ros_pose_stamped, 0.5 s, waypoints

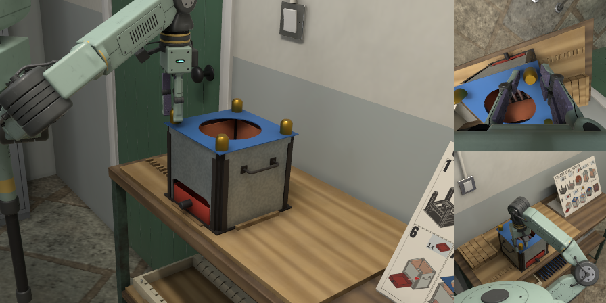R 590 -55 228, 0 0 -100, -32 95 0, 38. Base. Camera 691 -1162 600, 1 92 -39, 100 0 4
pose: {position: {x: 0.5898, y: -0.0554, z: 0.2277}, orientation: {x: -0.161, y: 0.987, z: 0.000, w: 0.000}}
gripper: {position: 0.0385}
base: {forward: 0.0000, left: 0.0000, turn_left: 0.000}

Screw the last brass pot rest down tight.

pose: {position: {x: 0.5907, y: -0.0554, z: 0.2269}, orientation: {x: -0.308, y: 0.952, z: 0.000, w: 0.000}}
gripper: {position: 0.0000}
base: {forward: 0.0001, left: -0.0001, turn_left: 0.000}
